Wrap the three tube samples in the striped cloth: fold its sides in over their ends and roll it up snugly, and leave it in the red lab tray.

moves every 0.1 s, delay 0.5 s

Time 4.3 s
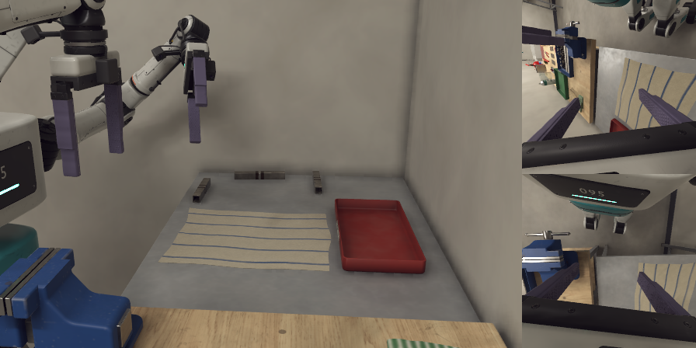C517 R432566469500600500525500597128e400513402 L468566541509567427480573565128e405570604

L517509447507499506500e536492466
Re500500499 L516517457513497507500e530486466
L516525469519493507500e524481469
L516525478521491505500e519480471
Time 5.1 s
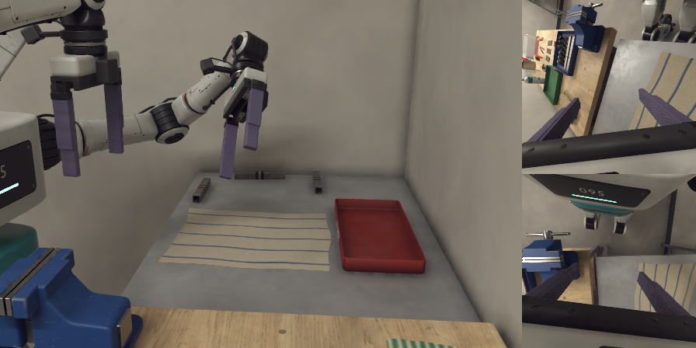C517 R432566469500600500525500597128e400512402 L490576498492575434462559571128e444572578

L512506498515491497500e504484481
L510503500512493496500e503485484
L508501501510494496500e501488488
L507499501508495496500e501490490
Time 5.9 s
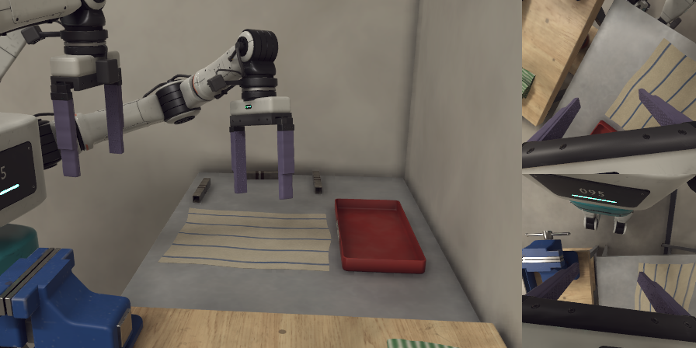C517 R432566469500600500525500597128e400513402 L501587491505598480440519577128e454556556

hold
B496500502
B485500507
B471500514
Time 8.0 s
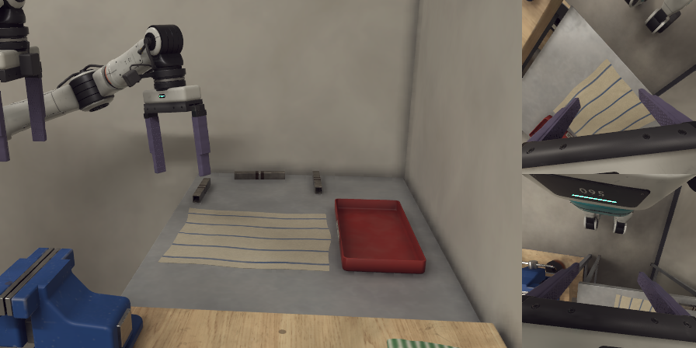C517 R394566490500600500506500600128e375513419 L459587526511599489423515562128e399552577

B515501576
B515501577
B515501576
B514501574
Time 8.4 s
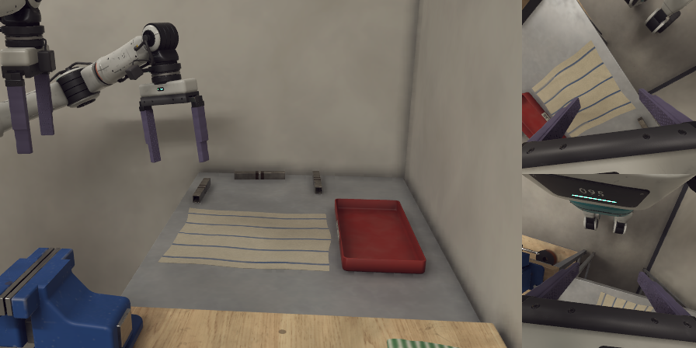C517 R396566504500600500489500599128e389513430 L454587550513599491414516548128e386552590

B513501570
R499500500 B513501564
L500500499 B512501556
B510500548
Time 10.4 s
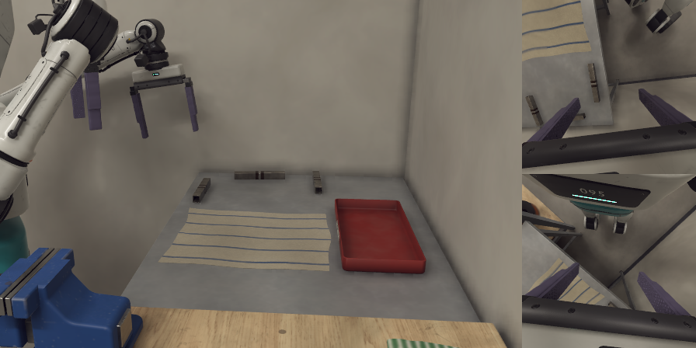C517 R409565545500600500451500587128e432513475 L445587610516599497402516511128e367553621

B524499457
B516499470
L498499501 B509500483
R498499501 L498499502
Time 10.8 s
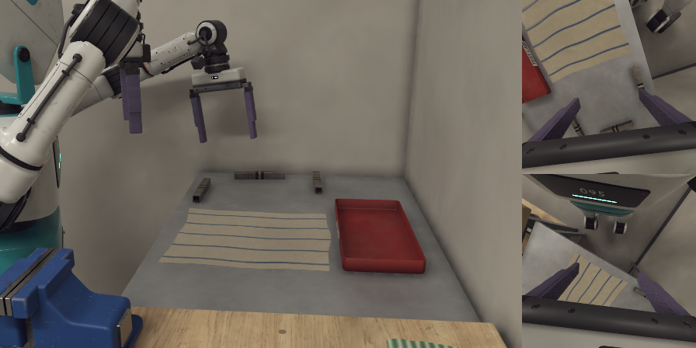C517 R435566538500600500471500596128e442513465 L484587594514599493407516532128e410552622

hold
R499500501
hold
hold
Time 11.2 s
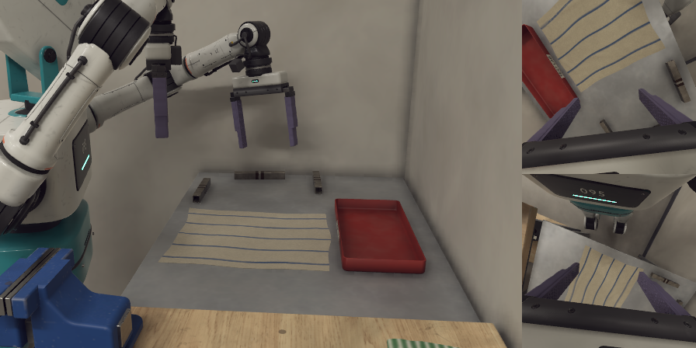C517 R450566531500600500485500599128e447513457 L506587580513599492412515544128e437552617

hold
hold
R505503498500505500460 L499502505500495499460
R511507495500511500460 L498505510499489498460
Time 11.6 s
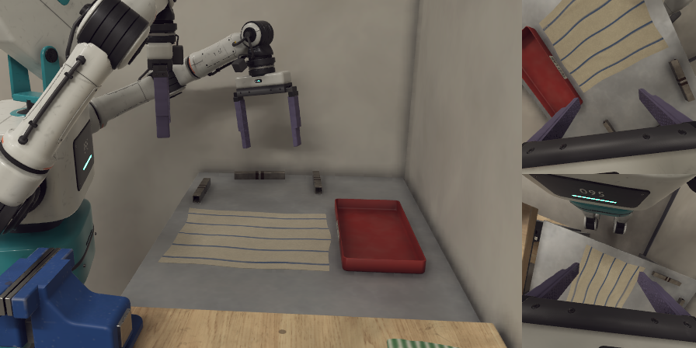C517 R450565531500600500485500599128e447513457 L507587579513599491412516545128e438552617

R517512492500517500460 L497509517499482497460
R522515489500522500500 L496511522499477497500
R526517487500525500460 L496512525498474496460
R528518487500527500460e502501489 L495513526498473495460
R528518487500527500460 L495514527498472495460
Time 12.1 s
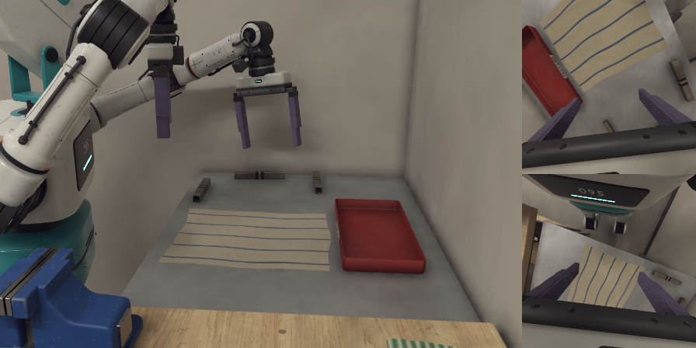C517 R451566530500600500488500599128e447513457 L507587580514599492411516543128e437553618

R528517487500527500460 L495513527498472496460
R528518487500527500466 L494513527498472496460
R528518487500528499500 L494513528498472496469
R528518487500528499500e502502496 L494513528498472496500
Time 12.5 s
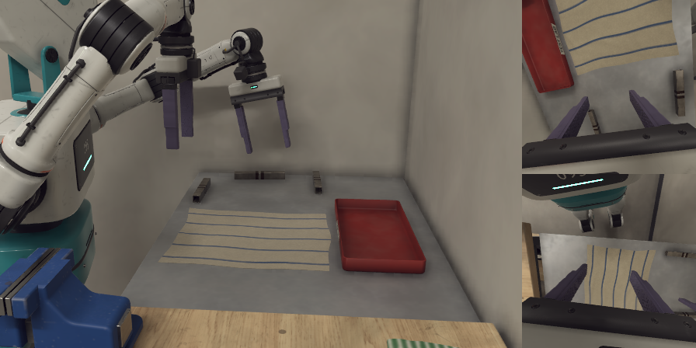C517 R460572526500600500520500598088e449514452 L505592589522597496403522511088e430556626

R528518487500527500500e502502497 L494513528499472495500
R528517487500527500500 L494513528499471495500
R528518487500527499500 L493513528498471496500
R528518486500527499500 L493513528498472496500
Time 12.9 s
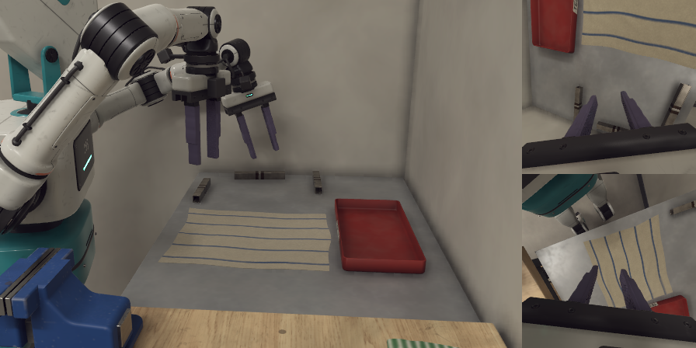C517 R473580520499600500559500581048e451516448 L503598601529596504409529469044e422560633

R528518487500527500500 L493513527499472495500
R528518487500527500500 L493513527499472495500
R528518487500527499500e511512500 L493513527498472496500
R528518487499527499500e512514499 L492513527498473496500e494502503
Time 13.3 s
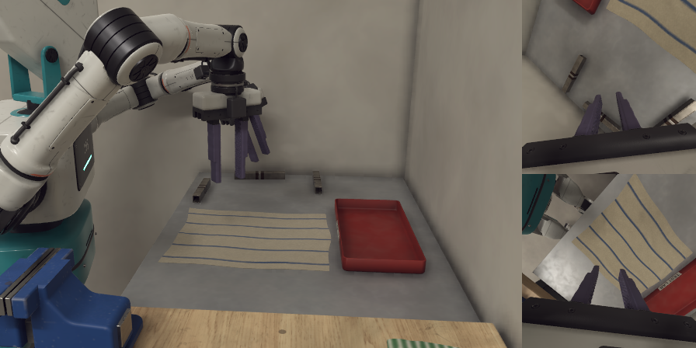C517 R485588515499600500587500549043e453517447 L500603613532593515434534433031e415563637

R528518487500528500500e515518498 L493512524499476496500
R528518487500528500500e516521496 L495508518499481497500
R528518486500527499500e514520496 L496506511499487498500
R528518487500527499500e512518500 L498502506500494499500
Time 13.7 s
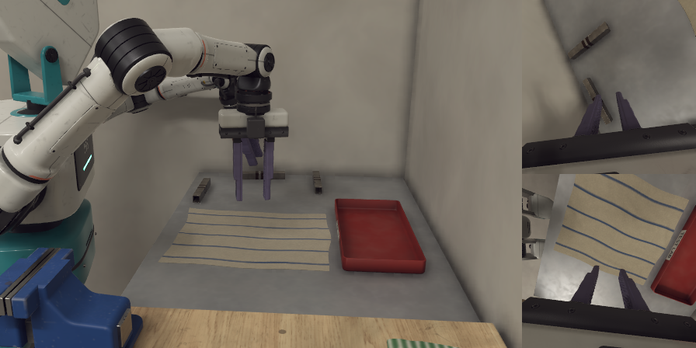C517 R498597509499600500600501509043e456521447 L497609626530592526470535411031e411566639

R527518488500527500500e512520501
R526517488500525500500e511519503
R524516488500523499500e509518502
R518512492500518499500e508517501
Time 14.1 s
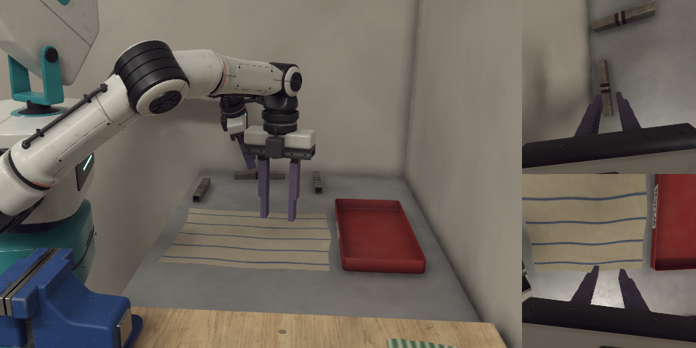C517 R510605503499600500594501467043e463529446 L494614636524591534506533406031e409568640

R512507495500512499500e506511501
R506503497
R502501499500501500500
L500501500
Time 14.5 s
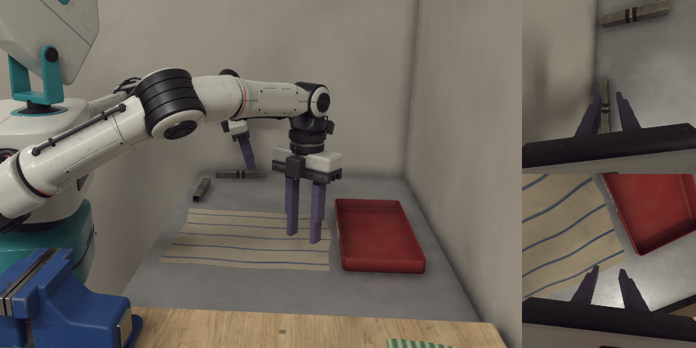C517 R522613497499600500573501432043e468538446 L493615637523591535512533406031e408568640

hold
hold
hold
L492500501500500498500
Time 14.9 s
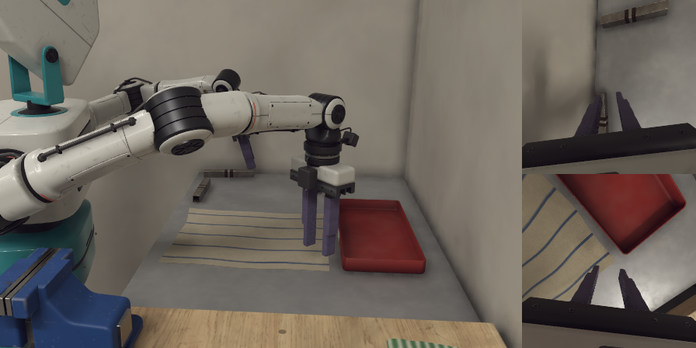C517 R528616495500600500558500419043e470543447 L493615637523591535511533406031e409568640

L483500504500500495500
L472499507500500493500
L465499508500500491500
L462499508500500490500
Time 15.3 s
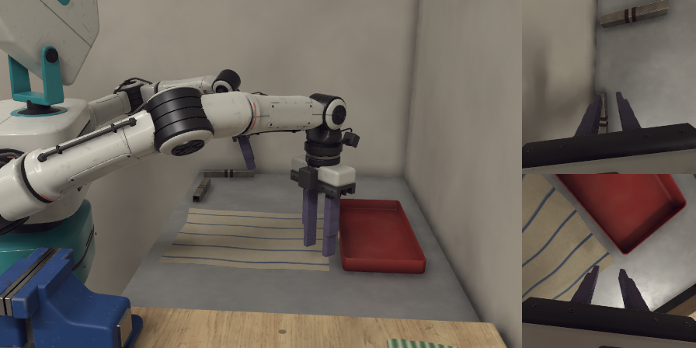C517 R528616495500600500558501419043e471543447 L493615637523591535511533406031e409568640

L463500508500501491500
L471500506500501493500
L481499504500500495500
L491500502
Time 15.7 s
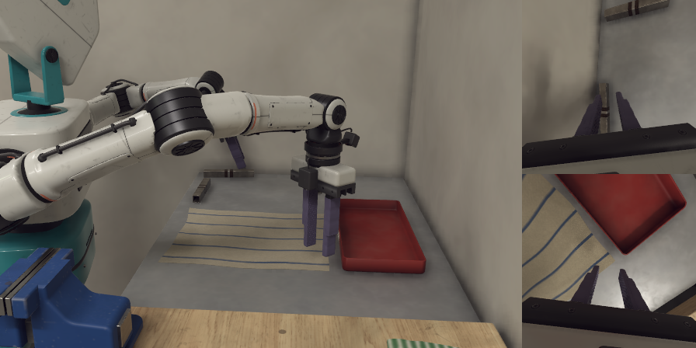C517 R528616495500600500559501419043e471543447 L484615639531588535514532406031e398569643

hold
hold
hold
L506505502
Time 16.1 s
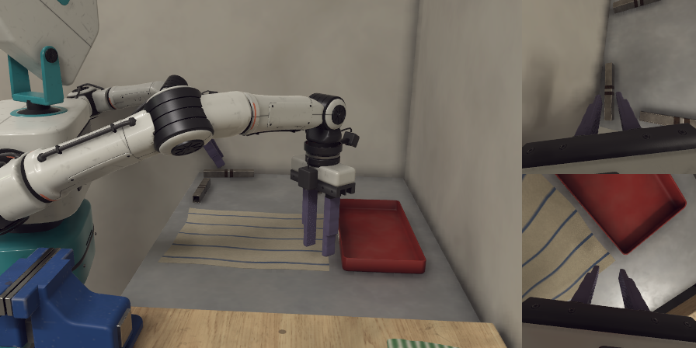C517 R528616495500600501559501419043e471543447 L470614642543583535517531406031e374573645

L511511504
L514516506499499500500
L515517507
L512515506
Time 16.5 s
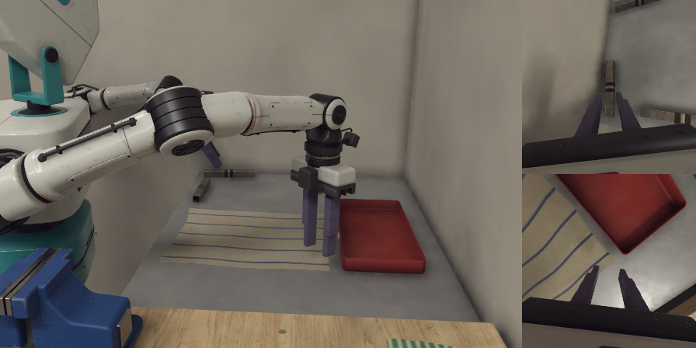C517 R528616495500600500559501419043e471543447 L469614642543583535518531406031e370573645

L509511506
L504507503
hold
L500500500
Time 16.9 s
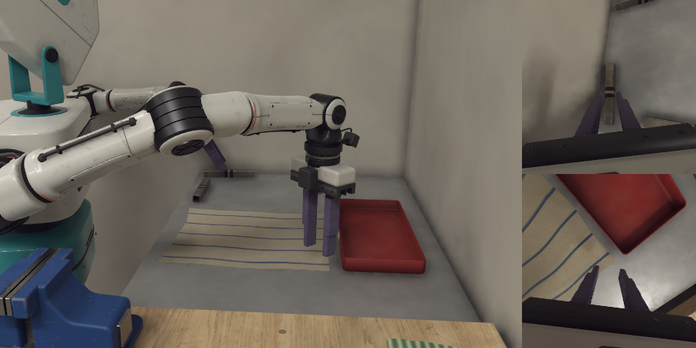C517 R528616495500600500559501419043e471543447 L473620645543583535519530406031e373573645

hold
hold
L501500495497502500500
L502501489493504500500
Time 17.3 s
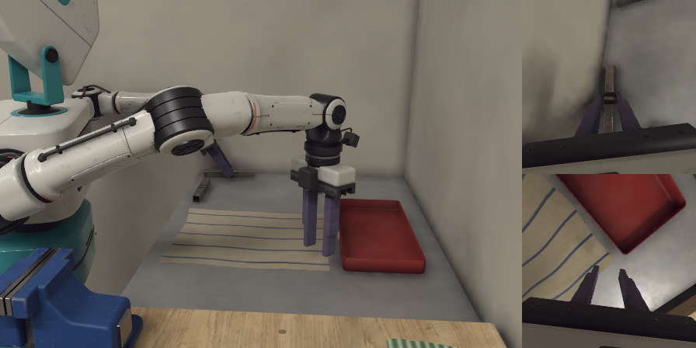C517 R528616495500600500559501419043e471543447 L477624646543583535519530406031e376573645

L503502484490505500500
L504503481488506499500
L503503483490506499500
L502502488492504500500
L501501494
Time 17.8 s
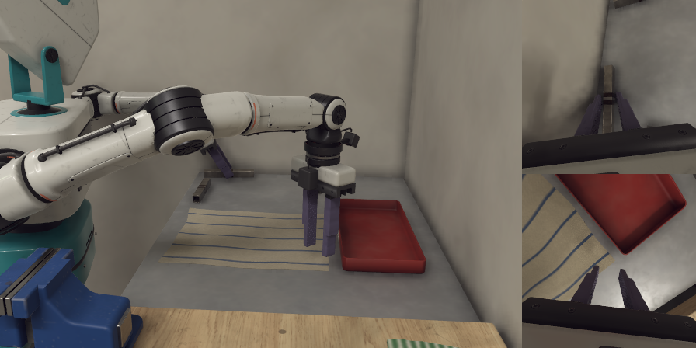C517 R528616495500600500559501419043e471543447 L477624645544584531517527405032e376573645

L501500498
hold
hold
L500500500500500500477
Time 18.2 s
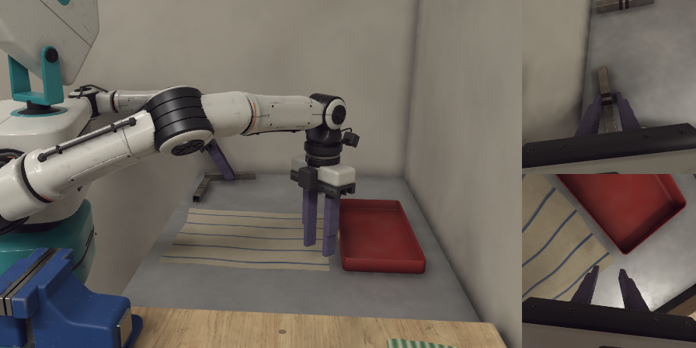C517 R528616495500600500559501419043e471543447 L478625638546587515509512401032e374573645

hold
hold
hold
hold
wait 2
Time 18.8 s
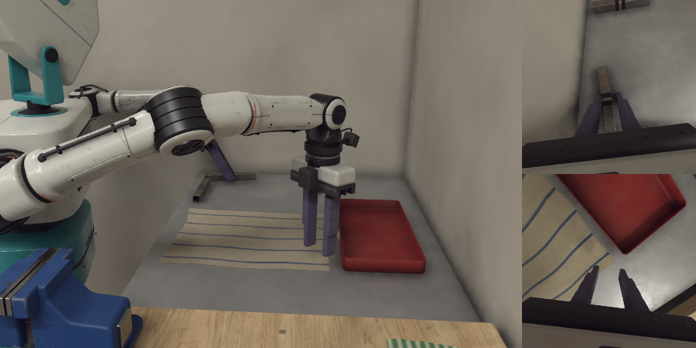C517 R528616495500600500559501419043e471543447 L479625637546588512508509401032e374573645

hold
L500494500
L500487500
L501477499500501500500
L501470494500502500500
L504474475499507500500
L507483455499513500500
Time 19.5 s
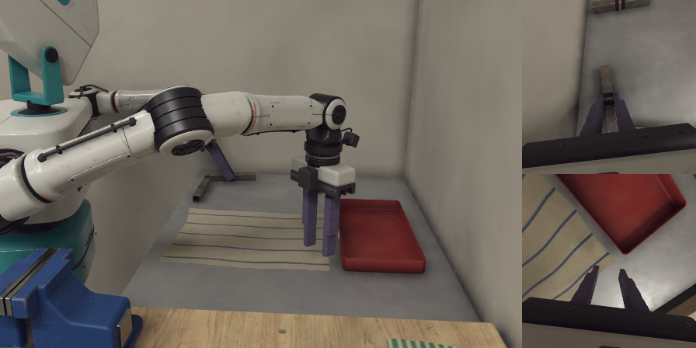C517 R528616495500600500559501419043e471543447 L479625637546588512508509401021e374573645

R500500500 L509492444499516500500
L508497441498517501500e524494499
L508499440498517501500e525493498
L508499440498518500500
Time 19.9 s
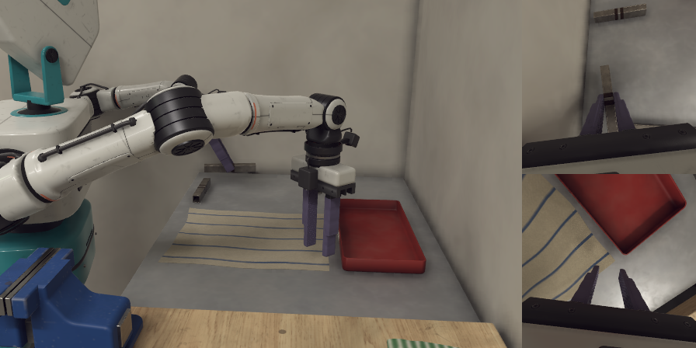C517 R528616495500600500559501419043e471543447 L479616636546588511507509401021e376572645

L508500440498518500500
L508500440498517501500
L508500440498517501500
L508499440498517500500e538492487
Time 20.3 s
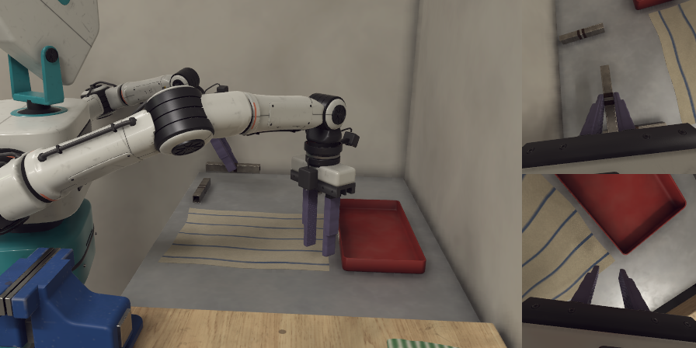C517 R528616495500600500559501419043e471543447 L482612613546589499484507402021e385571645

L507499441498517500500
L507498441498518500500
L507499441498518500500
L507501442498517500500
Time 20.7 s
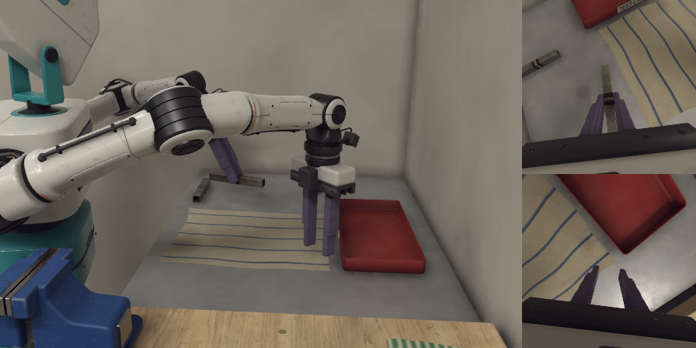C517 R528616495500600500559501419043e471543447 L486612586543589485459505409021e400569643

L506507448498515501500
L505514457498512500500
L503520476499507500500
L500523493e503507498
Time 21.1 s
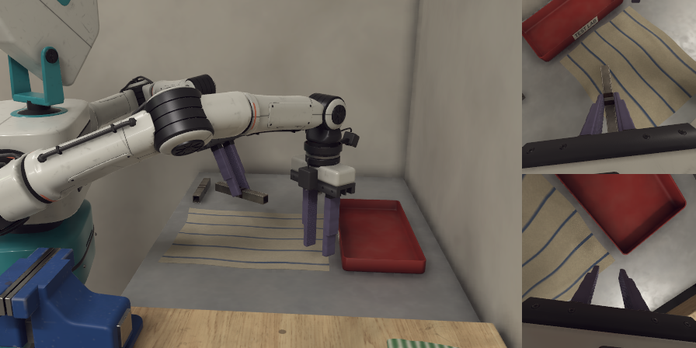C517 R528616495500600500559500419043e470543447 L489612560536589472436502423021e418566636

L500521501
L500516502
L500509501
hold
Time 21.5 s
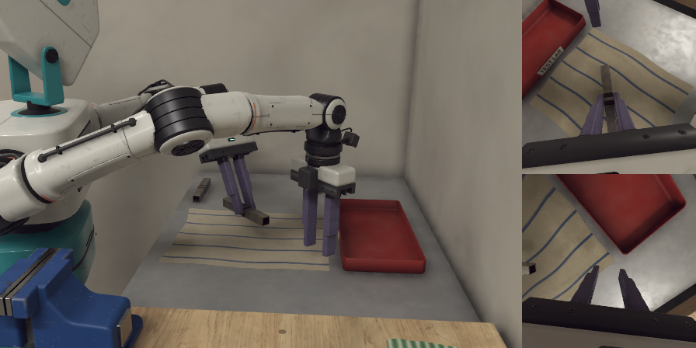C517 R528616495500600500559501419043e470543447 L492615537528588463420500440021e434567625

hold
hold
hold
L500500500500500500510
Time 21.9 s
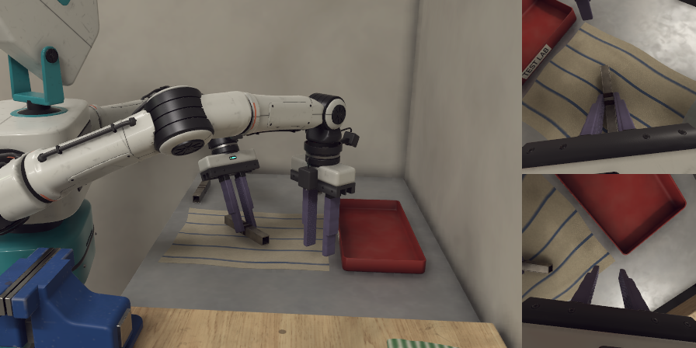C517 R528616495500600500559501419043e471543447 L493624535527588462419500442021e435571624

L500500500500500499507
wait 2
L500498500
L500490500
L501481502500499501500
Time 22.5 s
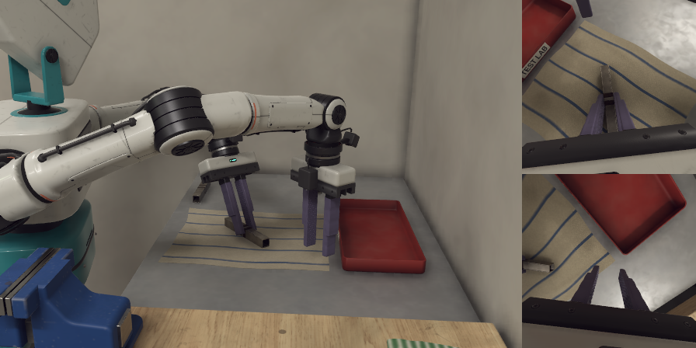C517 R528616495500600500559501419043e471543447 L493625535527588462419500442021e435571624

L506474510498492501500
L512472519497484501500
L516482527496478502500
L519494532495475502500
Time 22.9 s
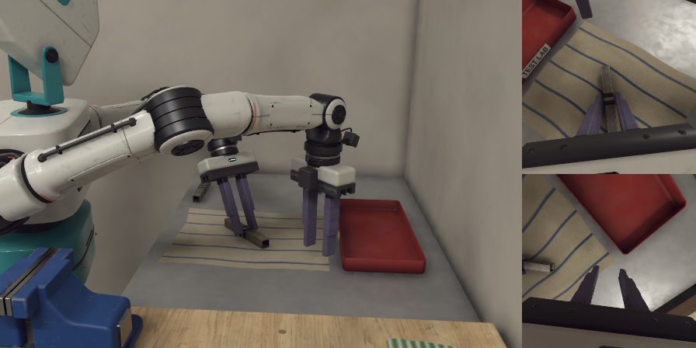C517 R528616495500600500559501419043e471543447 L492624535528588462419500442028e434571625

L521500535494473502500
L521501535494472501500
L520501535495472501500
L519501535495473502500e492496505
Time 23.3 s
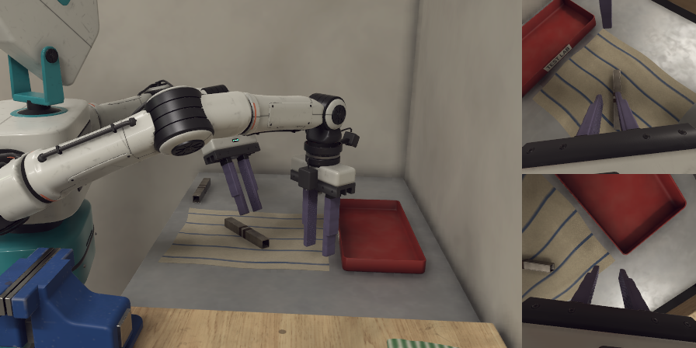C517 R528616495500600500559501419043e471543447 L496613541533587464430497429028e433567626

L519501536495473502500e494497504
L520500535495472502500e498501502
L519501535495472502500e499500501
L519501536495473502500e501498499
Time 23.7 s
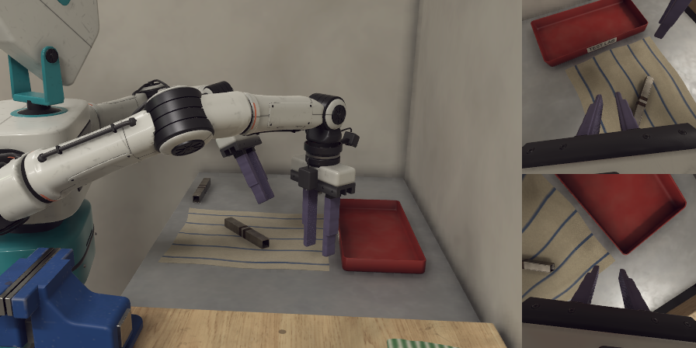C517 R528616495500600500559501419043e471543447 L505613556544585472464488407028e427567631

L519501536495473501500
L518501535495472501500
L517501536495472502500
L517501535494473502500
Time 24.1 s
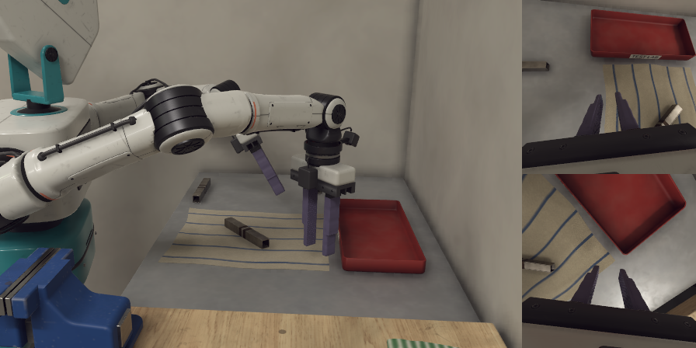C517 R528616495500600500559501419043e471543447 L513613572550585485506479402028e425567632

L517501535495473502500
L517501535495472502500
L517501535495472501500
L517501535495473501500
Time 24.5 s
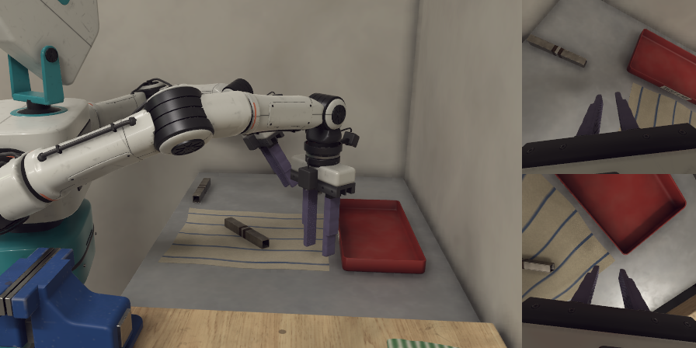C517 R528616495500600500559501419043e471543447 L521614588551586499546472416028e425567632

L515501533495475501500
L514501530496477501500
L511501523497482501500
L507500515499488501500
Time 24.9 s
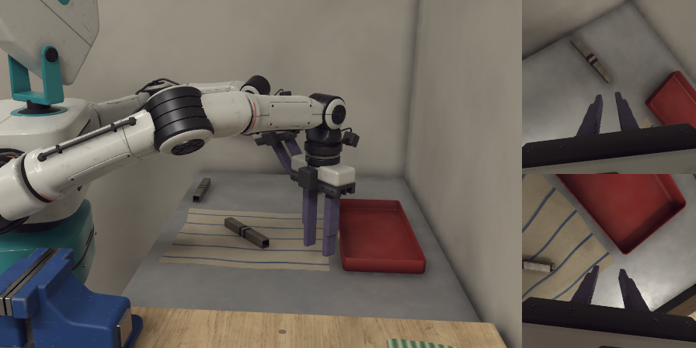C517 R528616495500600500559501419043e471543447 L529614604546588512577468445028e430566628

L503499507500494500500
hold
hold
hold
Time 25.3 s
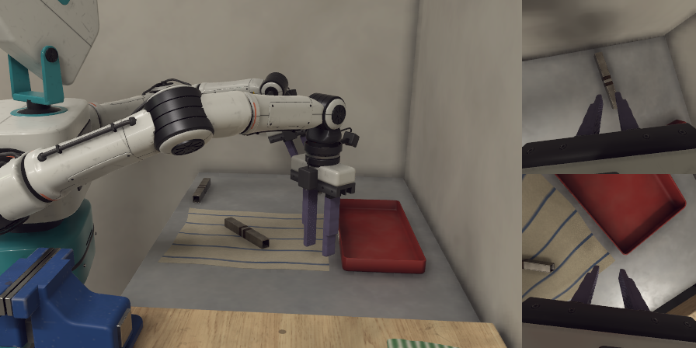C517 R528616495500600500559500419043e471543447 L535615618537590521592467480028e437566622

L503505504500501500504
L506511508
L508516509
L508518509
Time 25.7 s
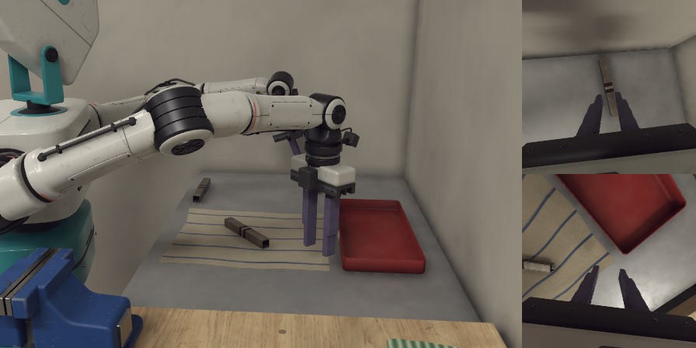C517 R528616495500600500559501419043e471543447 L536615621535591523594467488028e440566619

L507516508
L505512506
L503506503
hold
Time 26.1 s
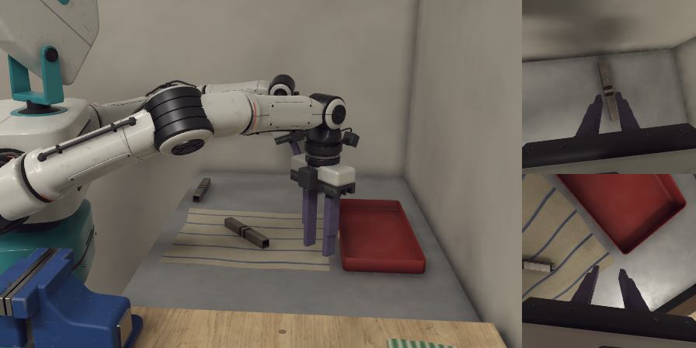C517 R528616495500600500559501419043e471543447 L538618623535591523594467487032e440567618

L500500500
hold
hold
L495501501500500503500
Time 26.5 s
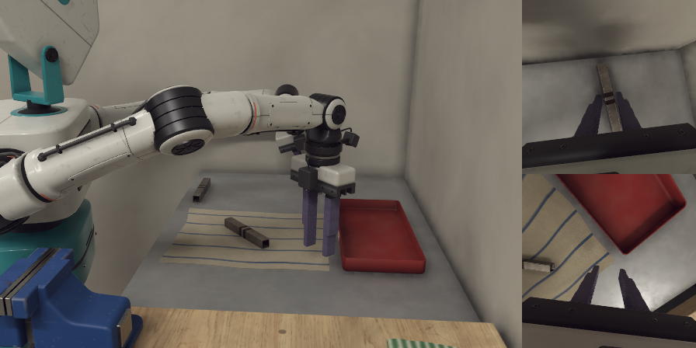C517 R528616495500600500559501419043e471543447 L541624626535591523594467487032e442570616

L489502502500499507500
L483502503501497511500
L480503503501496514500
L478503503501496514500
L479503503501497514500
L482502503501497512500
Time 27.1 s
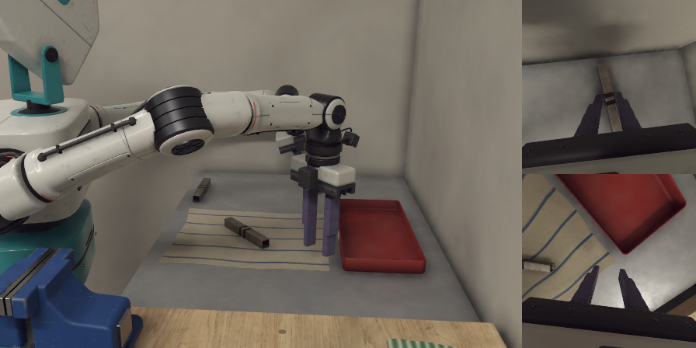C517 R528616495500600500559501419043e471543447 L540624626534591523594469487032e443570616

L487501501501498508500
L493501501500499504500
hold
hold
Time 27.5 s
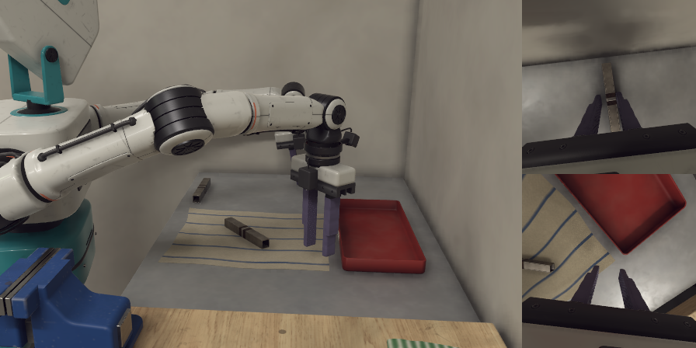C517 R528616495500600500559501419043e471543447 L532625627515596525599487491032e447568610

hold
L500500500501500500477
hold
hold
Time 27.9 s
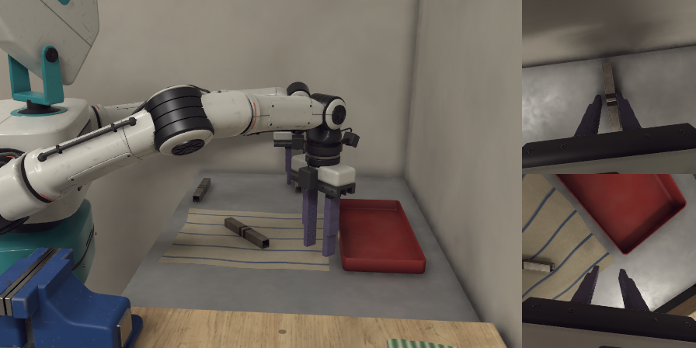C517 R528616495500600500559501419043e471543447 L526626628502597526600500494032e450567604

hold
hold
hold
hold
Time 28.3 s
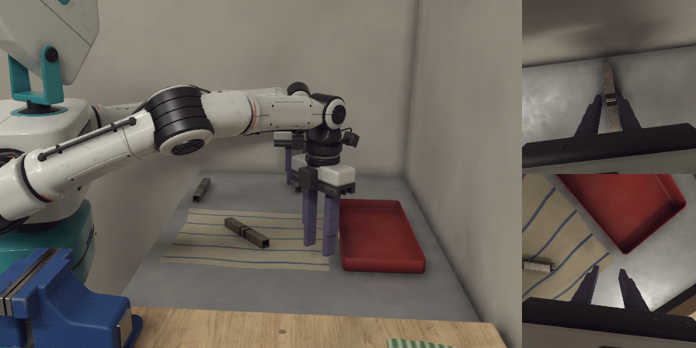C517 R528616495500600500559501419043e471543447 L526626628502597526600500494032e450567603

hold
L500489500
L500478499500501500500
L498468491500506500500
L496465483500513500500
L493476475500521500500
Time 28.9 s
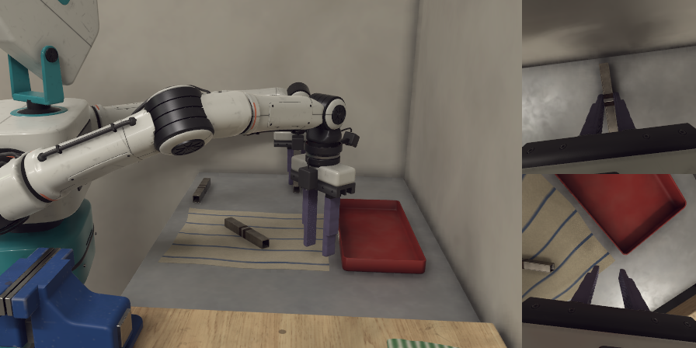C517 R528616495500600500559501419043e471543447 L526626628502596526600500495021e450568604

L491491468499526500500
L490499466499528501500e482498523
L490499465499529501500
L491499464500529501500
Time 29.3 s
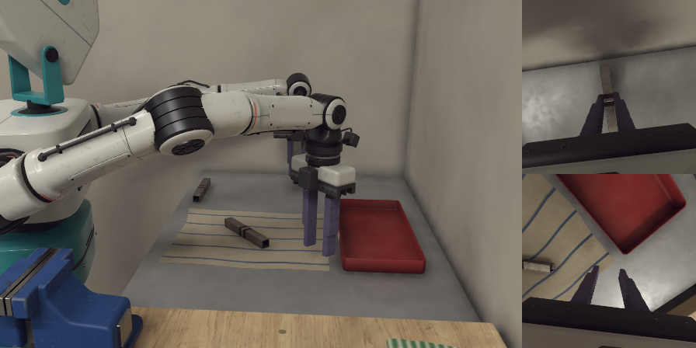C517 R528616495500600500559501419043e471543447 L526618626502596526600500491021e450564604

L491500465500529500500
L490501465499529500500
L490500464499529501500
L490500464499528501500
